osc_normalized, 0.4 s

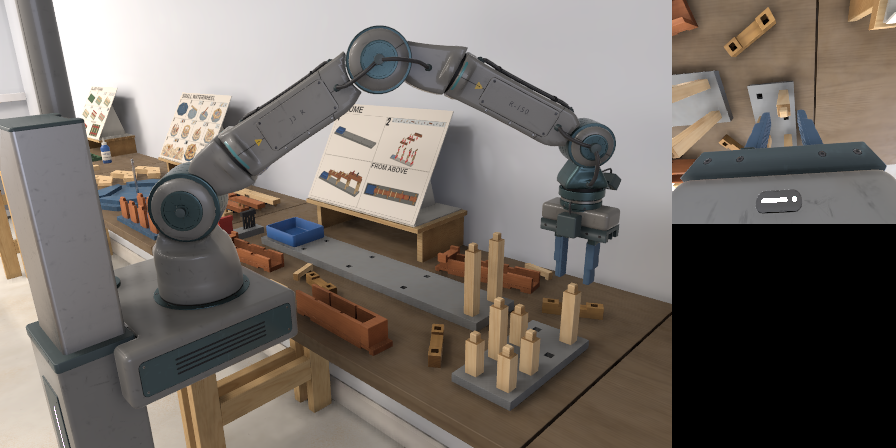R 533 -438 149, 1 0 -100, -1 -100 0, 38. Base. Camera -329 -837 548, 61 73 -32, 75 -66 -5

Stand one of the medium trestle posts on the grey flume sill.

[-0.001, 0.006, -0.234, 0.000, 0.000, 0.000, 0.31, 0.000, 0.000, 0.000]
